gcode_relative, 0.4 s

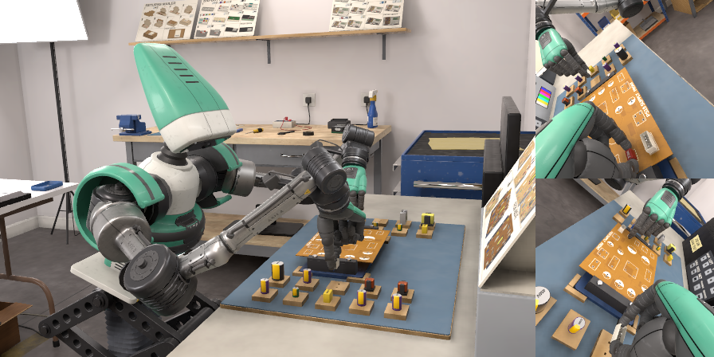R 574 -183 918, 0 3 -100, 1 100 3, 9, tips 15 29 124, 16 63 125, 7 44 68, -10 40 60, -21 40 54. L 522 86 906, -1 -3 -100, -3 100 -3, 5, tips 15 -33 124, 16 -60 126, 7 -45 63, -10 -43 55, -22 -42 51. Base. Camera 834 -1153 1282, -37 91 -20, 93 37 -3

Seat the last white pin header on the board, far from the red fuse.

T1 G91 G1 X-55.2 Y66.2 Z6.2 A0.0 B0.0 C0.0 S0.0
T1 M100 (middle) 0.1 0.0 -1.4
T1 M100 (ring) 0.1 0.9 -1.1
T1 M100 (little) -0.3 1.0 -2.4
T2 G91 G1 X9.1 Y5.0 Z9.4 A0.0 B0.1 C4.7 S13.6
T2 M100 (thumb) -0.2 5.2 0.1
T2 M100 (index) -1.0 -5.9 0.1
T2 M100 (middle) 0.1 -0.1 4.0
T2 M100 (ring) 0.3 2.0 4.3
T2 M100 (little) -0.1 1.0 2.7
